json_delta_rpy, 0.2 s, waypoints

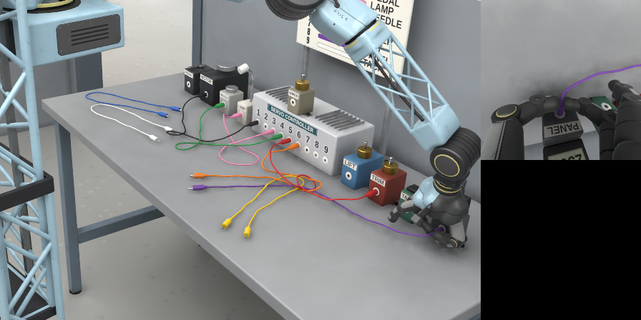R 680 -592 31, 31 19 -93, 10 97 23, 3, tips 0 -13 157, 30 95 176, 0 13 160, -30 104 173. Camera -595 -1159 866, 65 61 -45, 70 -72 4

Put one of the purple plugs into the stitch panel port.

{"arm": {"position": {"x": 7.7, "y": 0.2, "z": 1.2}, "rotation": {"roll": 0.0, "pitch": 0.2, "yaw": -1.0}, "grip": 0.00, "thumb": {"thumb_x": 0.0, "thumb_y": 13.8, "thumb_z": -9.1}, "index": {"index_x": 0.0, "index_y": -1.0, "index_z": 0.6}, "middle": {"middle_x": 0.0, "middle_y": -24.0, "middle_z": -16.1}, "ring": {"ring_x": 0.0, "ring_y": 2.0, "ring_z": -1.5}}}
